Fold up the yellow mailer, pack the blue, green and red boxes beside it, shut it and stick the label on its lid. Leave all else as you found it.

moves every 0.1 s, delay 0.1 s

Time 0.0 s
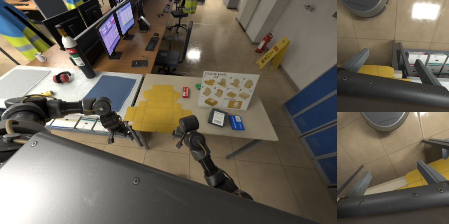C555 R525670315500600500404500529110e558640249 L429679326500600500404500529110e374587314 E517555

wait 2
Re507499504
hold
Re508499505
hold
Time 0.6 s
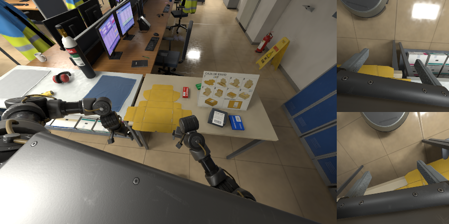C555 R525670315500600500404500529110e560640250 L429679326500600500404500529110e374587314 E517555

hold
hold
B500500503
B502500513
B504500527
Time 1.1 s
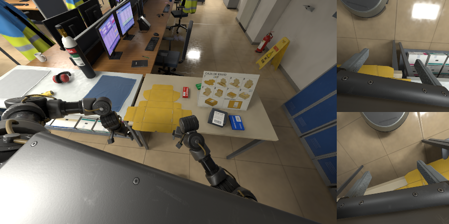C555 R525670315500600500404500529110e560640251 L429679326500600500404500529110e373587313 E517555

L499500500 B505500541
B506500553
R498500500 L498500499 B508500564
B510501572
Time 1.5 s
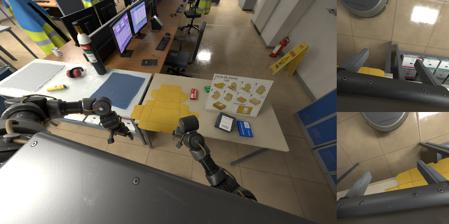C555 R525670315500600500404500529110e560640250 L429678326500600500404500529110e374587313 E517555

B510501576
B510501577
B510501576
L500500499 B509501572
